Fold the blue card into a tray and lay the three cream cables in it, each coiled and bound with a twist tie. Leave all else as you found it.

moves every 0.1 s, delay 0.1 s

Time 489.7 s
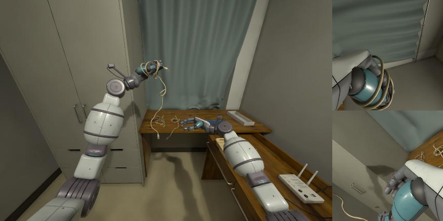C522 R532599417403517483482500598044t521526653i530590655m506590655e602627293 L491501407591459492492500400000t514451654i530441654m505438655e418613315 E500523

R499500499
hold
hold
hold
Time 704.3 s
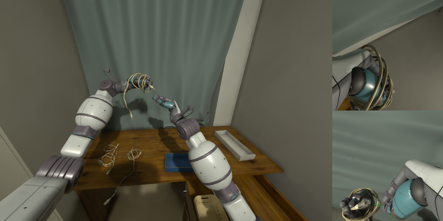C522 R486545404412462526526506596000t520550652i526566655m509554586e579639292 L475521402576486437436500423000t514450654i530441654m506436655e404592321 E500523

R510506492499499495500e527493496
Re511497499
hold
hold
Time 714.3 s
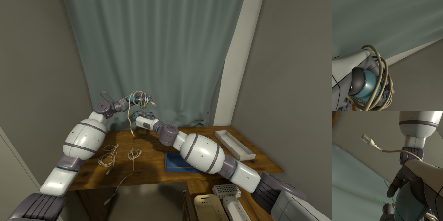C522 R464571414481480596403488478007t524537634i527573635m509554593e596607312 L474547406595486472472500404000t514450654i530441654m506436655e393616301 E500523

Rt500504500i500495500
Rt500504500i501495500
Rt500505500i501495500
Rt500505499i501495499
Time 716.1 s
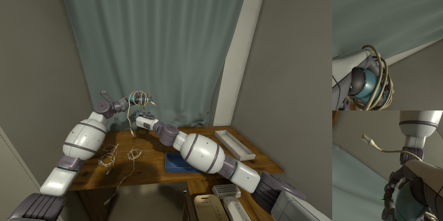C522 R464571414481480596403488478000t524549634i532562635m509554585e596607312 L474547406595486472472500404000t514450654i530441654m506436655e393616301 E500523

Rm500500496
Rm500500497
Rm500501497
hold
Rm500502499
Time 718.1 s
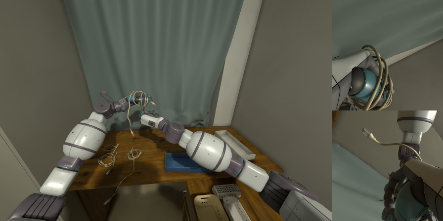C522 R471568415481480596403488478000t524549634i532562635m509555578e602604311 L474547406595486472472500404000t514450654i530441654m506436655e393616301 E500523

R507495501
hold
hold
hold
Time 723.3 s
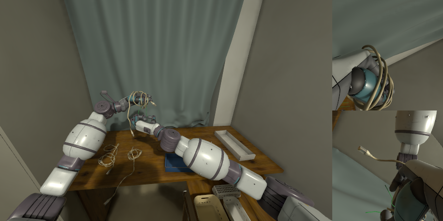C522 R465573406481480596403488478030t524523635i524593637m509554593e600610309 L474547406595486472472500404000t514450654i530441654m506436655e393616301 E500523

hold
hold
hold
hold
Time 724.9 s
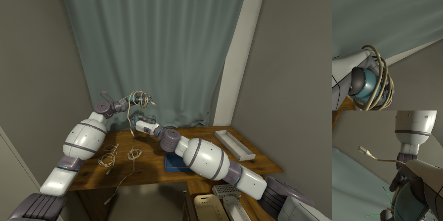C522 R465573406481480596403488478030t524523635i524593637m509554593e600610309 L474547406595486472472500404000t514450654i530441654m506436655e393616301 E500523

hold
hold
R500501499
R502505493
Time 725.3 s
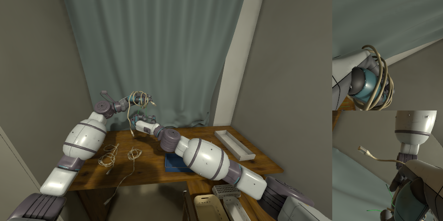C522 R465573406481480596403488478030t524523635i524593637m509554593e600610309 L474547406595486472472500404000t514450654i530441654m506436655e393616301 E500523

R505509486501500499500
R507510483504499498500 L500499500
R508508485510498497500 L501497500500499500500
R507506490518497494500 L501496500500498500500
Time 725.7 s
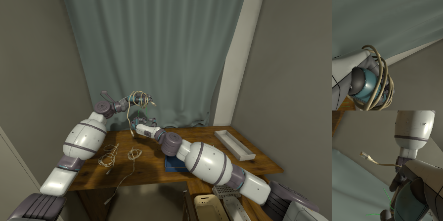C522 R467576401480478596403490478030t524523635i524593637m509554593e602613305 L474547406595486472472500404000t514450654i530441654m506436655e393616301 E500523

R507505495526496491500 L501495500500497500500
R507501499533495488500 L501494501500496500500
R508501501536494486500 L501493501500495500500
R509499503537496485500 L501493501500495500500
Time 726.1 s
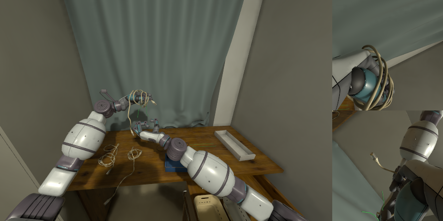C522 R469577398470451582405511472030t524523635i524593637m509554593e599627295 L474545406596486476476500403000t514450654i530441654m506436655e392616301 E500523

R509498504537498485500 L502492501500495500500
R507496504536499484500e484505502 L503493501500496500500
R507493505536501483500e494493511 L502493501500496500500
R507490506536503482500 L502493501500495500500
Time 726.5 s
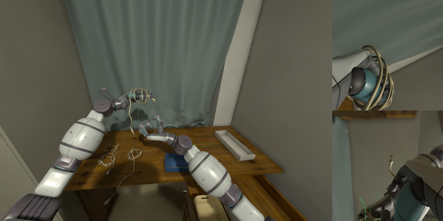C522 R472575398452425546413546483030t524523635i524593637m509554593e590636291 L475542407597486483482500402000t514450654i530441654m506436655e390615300 E500523

R507490506535504481500 L502494501499495500500
R507488505533506480500 L501492501500495500500
R507487505532508479500 L501492501500495500500
R506486504531511478500 L502494501500495500500
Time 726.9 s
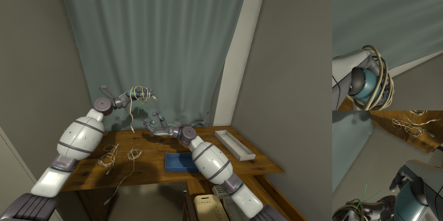C522 R474571398435425514426566512030t524523635i524593637m509554593e592629297 L476539408598486488488500401000t514450654i530441654m506436655e388614299 E500523

R506485504530512477500 L502493501500495500500
R505483504529514477500 L502493501500495500500
R504483503527516477500 L502492501500495500500
R502484502523516479500e534452511 L502494501500496500500
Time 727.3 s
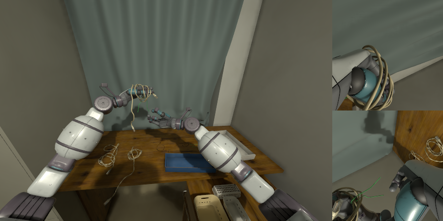C522 R476566400412452496459570558030t524523635i524593637m509554593e603615303 L476535409599486496496500400000t514450654i530441654m506436655e386612299 E500523

R501485501519515482500e525460510 L501494500500497500500e493493500
R500486501516514484500 L501494501500497500500
R498488501515515484500e491505504 L501495501500496500500
R498485502515517484500e472526502 L501494501500496500500
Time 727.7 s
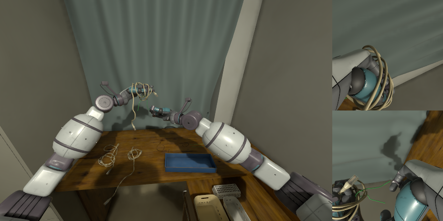C522 R476561401403477506492555583030t524523635i524593637m509554593e612600307 L477533410599486502502500400000t514450654i530441654m506436655e383610299 E500523

R498486502514520484500e457538501 L501494501500496500500
R496484502514523483500e452532505 L501493501500496500500
R494483503514527482500e454516512 L502493501500496500500
R493481503515530481500e455503518 L502493501500496500500
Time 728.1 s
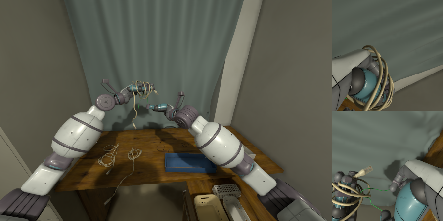C522 R475556402405498530527534590030t524523635i524593637m509554593e599611308 L478531410599486507507500400000t514450654i530441654m506436655e382608299 E500523

R493482502514529482500e456496519 L502493501500495500500
R495489501509520489500e470496513
R497496501e486498506 L500498500
Re495502501 L501500500
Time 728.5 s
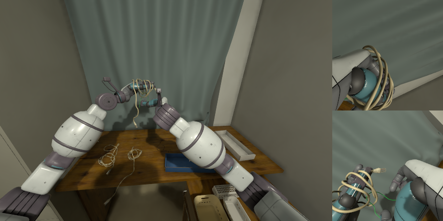C522 R474549405422509562563508577030t524523635i524593637m509554593e584610315 L479528411598486513513500401000t514450654i530441654m506436655e383607300 E500523

hold
hold
hold
L499500499
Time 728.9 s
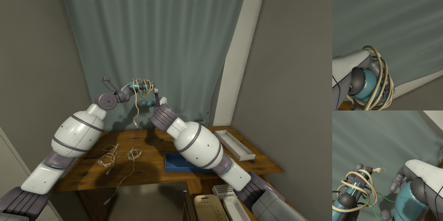C522 R474549405424509564564507576030t524523635i524593637m509554593e583610315 L478528411598486513513500401000t514450654i530441654m506436655e382607300 E500523

hold
hold
hold
hold
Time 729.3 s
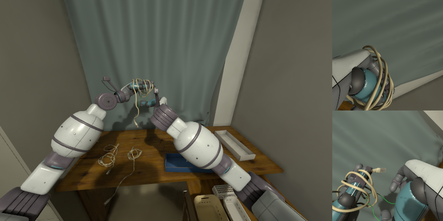C522 R474549405424509564564507576030t524523635i524593637m509554593e583611315 L478528411598486513513500401000t514450654i530441654m506436655e382607300 E500523

hold
hold
hold
R500500499
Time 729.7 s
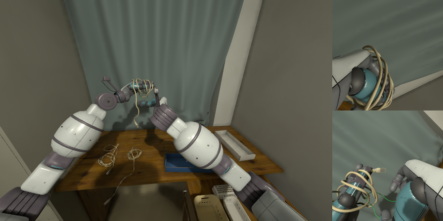C522 R474549405424509564564508576030t524523635i524593637m509554593e583611315 L478528411598486513513500401000t514450654i530441654m506436655e382607300 E500523

hold
R500500501500499500500 L500500500499499500500
R502501504501495500500 L502500503499494501500
R505501507501491499500 L503500506500490501500
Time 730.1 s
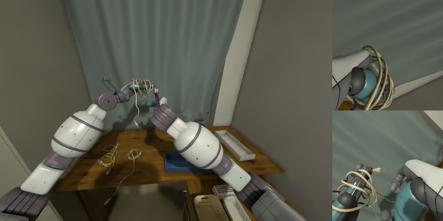C522 R474549405423509564564508576030t524523635i524593637m509554593e583611315 L478528411598486513513500401000t514450654i530441654m506436655e382607300 E500523

R508501508501489499500 L505500507500488500500t509481494i499508496
R508500509501488500500 L505500508500487500500t509478493i499510496m500509496
R507501509501488500500e526488496 L505500508500486500500t510476491i499512495m500510495
R506500508501488500500 L504500508500486500500t510473490i499514494m501511495
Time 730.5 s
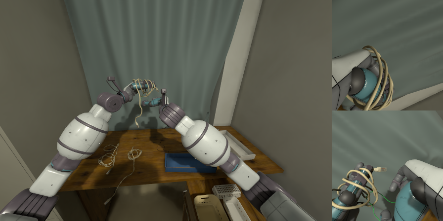C522 R475550408415509552553506585030t524523635i524593637m509554593e591609313 L480528414595487529529500404000t514450653i530441654m506436655e389612301 E500523

R506500508501488499500 L504499507500487499500t511470488i499516492m502511494
R506501508501488499500 L504501508500487500500t511467486i498517492m502512494
R506501509501488500500 L504501508500487500500
R506500509501489500500 L504500507500488500500
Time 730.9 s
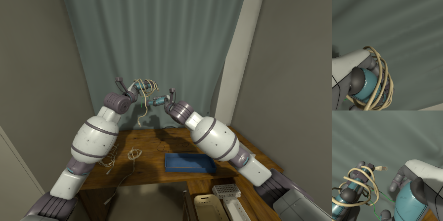C522 R477550410408509537538504593030t524523635i524593637m509554593e600603313 L481528418588486546547500412000t514450653i529441654m506436655e403620304 E500523

R505500506501493500500 L503500505500492499500
L501500502
L499501500500499500500t510470488i498515493m500511494
Lt509477493i499510496m500509496
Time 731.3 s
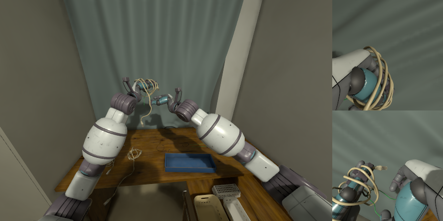C522 R479550412404508527528503596030t524523635i524593637m509554593e605599312 L481528421582486556556500417000t514450653i530442653m507436655e412623305 E500523

Lt508483495i499507497m500507497
hold
R502500500 L502500501
R502500500 L502500501
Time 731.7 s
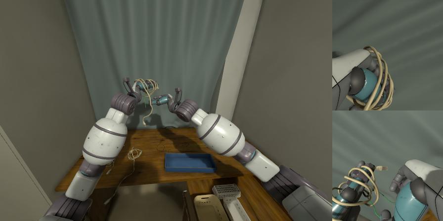C522 R479550412404509527528503596030t524523635i524593637m509554593e605598312 L481528421582486556557500418000t514450654i531442653m506436655e412623305 E500523

hold
hold
hold
hold
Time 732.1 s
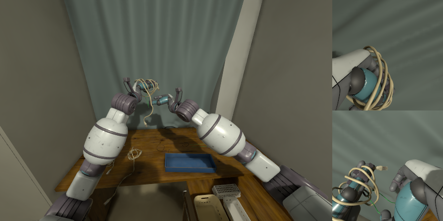C522 R479550412404509527528503596030t524523635i524593637m509554593e606598312 L482528421582486556557500418000t514450654i531442653m506436655e413623305 E500523

hold
hold
hold
hold
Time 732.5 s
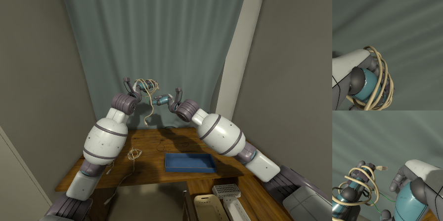C522 R479550412404509527528503596030t524523635i524593637m509554593e606598312 L482528421582486556557500418000t514450654i531442653m506436655e413623305 E500523

hold
hold
hold
hold
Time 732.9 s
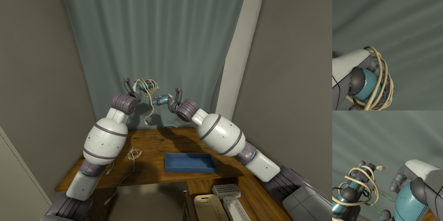C522 R479550412404509527528503596030t524523635i524593637m509554593e606598312 L482528421582486556557500418000t514450654i531442653m506436655e413623305 E500523

hold
hold
R498500501499498500500t498497505i499503504
R496501502499497500500i499503505
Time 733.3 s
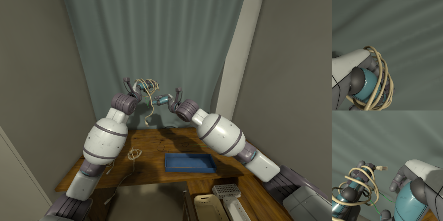C522 R479550412404509527528503596030t524523635i524593637m509554593e606598312 L482528421582486556557500418000t514450654i531442653m506436655e413623305 E500523

R495502502500497499500t497498504
R495503502500497499500t498499502
R494501502500496500500
R494501502499496500500t500499501
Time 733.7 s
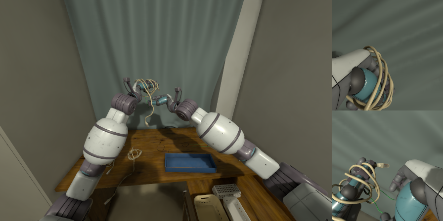C522 R477550413403510523523503597035t521520640i523597642m509554593e606596313 L482528421582486556557500418000t514450654i531442653m506436655e413623305 E500523

R493502502t502499500e500491504
R493502502500498500500e499493504
R492501501500498500500t501500500e497496504 Le496498501
R491501501500498499500e495498504
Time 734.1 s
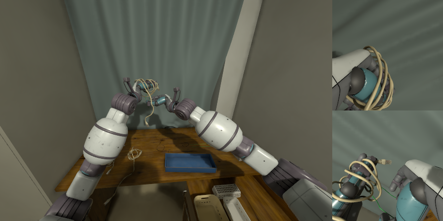C522 R474551414402509518519504598036t523519640i523596642m509554593e606593315 L482528421582486556557500418000t514450654i531442653m506436655e413623305 E500523

R490501502e493498504
R491501502500499500500
R495501501
hold
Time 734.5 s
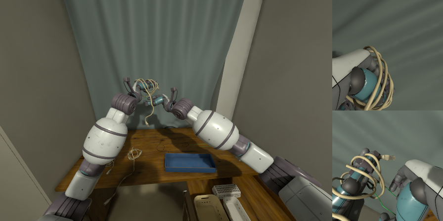C522 R470551414402510517517504598035t523520641i523596642m509554593e603592316 L482528421582486556557500418000t514450654i531442653m506436655e412623305 E500523

R500500500
hold
hold
hold
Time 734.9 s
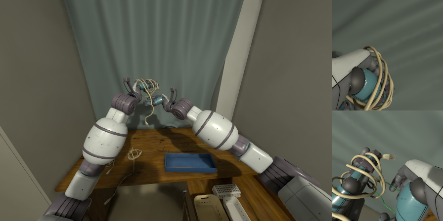C522 R470552414402510517517504598035t523520641i523596642m509554593e603592316 L482528421582486556557500418000t514450654i531442653m506436655e412623305 E500523

hold
R499500500 L499500500
hold
hold
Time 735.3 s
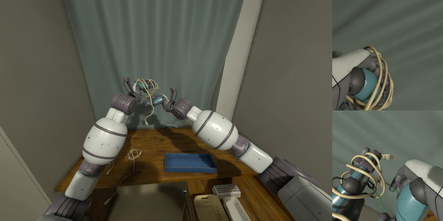C522 R470552414402510517517504598035t523520641i523596642m509554593e602592316 L482528421582486556557500418000t514450654i531442653m506436655e412623305 E500523

hold
hold
hold
hold
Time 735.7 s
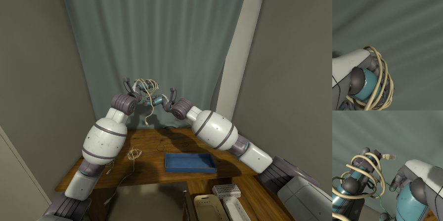C522 R470552414402510517517504598035t523520641i523596642m509554593e602592316 L482528421582486556557500418000t514450654i531442653m506436655e412623305 E500523

hold
hold
hold
hold
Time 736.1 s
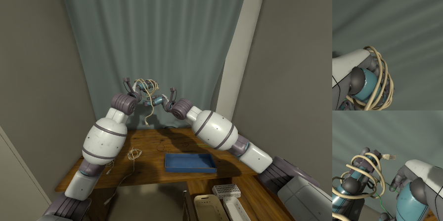C522 R470552414402510517517504598035t523520641i523596642m509554593e602592316 L482528421582486556557500418000t514450654i531442653m506436655e412623305 E500523

hold
hold
hold
hold
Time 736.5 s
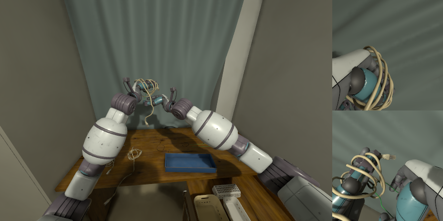C522 R470552414402510517517504598035t523520641i523596642m509554593e602592316 L482528421582486556557500418000t514450654i531442653m506436655e412623305 E500523

hold
R500500499501504500500t500501498i500499498
R500500499501508500500t500501500i500499500
R499500499502509500500t501505499i501495499m500500498
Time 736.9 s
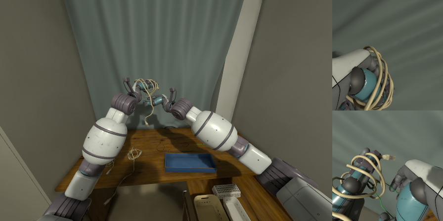C522 R470552414403510520520503598035t523520640i523596641m509554593e602594316 L482528421582486556557500418000t514450654i531442653m506436655e412623305 E500523

R499498500503510501500t500501499i500499500m499500500
R499499499503510501500t501505499i501495499m500500498
R499501499502510501500t500508499i501493498m500500496
R499499499502510501500t501510498i502490497e483515499
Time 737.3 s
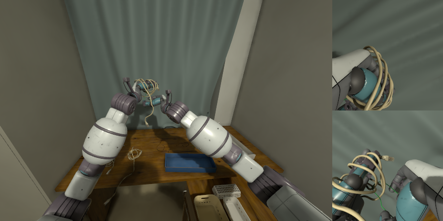C522 R470551415406509534534500594029t523524639i524592641m508554592e595603315 L482528421582486556557500418000t514450654i531442653m506436655e412623305 E500523

R499500500502509501500t500496498i499504498m500500502
R499499500501506500500t500496499i499505500m500500503
R499500500t500492499i499508500m500500504
hold
